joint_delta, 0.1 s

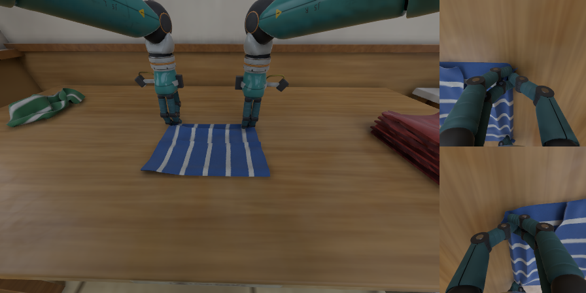R joints 81 21 -75 44 -97 77 43, 583 -85 820, 1 1 -100, -100 7 -1, 0, tips 0 0 142, 12 0 144, -12 4 147. L joints 83 23 -81 35 -88 75 22, 605 139 819, 0 -1 -100, 100 -10 0, 0, tips 0 1 144, 12 -9 147, -12 0 145. Torso joints 488. Base. Head 0 40. Camera 192 0 1055, 77 0 -64, 0 -100 0

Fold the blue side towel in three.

R505519501536501510520500t500520487i500485491m500477487 L505528499552499505527500t500476483i500523489m500517490 B500500500
